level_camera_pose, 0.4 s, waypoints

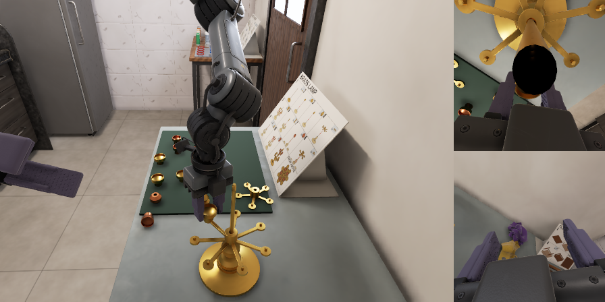R -167 167 212, 98 17 -10, 7 -79 -61, 94. L -27 467 465, 0 100 0, -84 0 -54, 39. Base. Camera 597, 2 55 84, 100 -3 0
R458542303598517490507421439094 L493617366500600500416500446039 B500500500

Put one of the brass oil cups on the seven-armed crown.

L493617366500600500416500446054
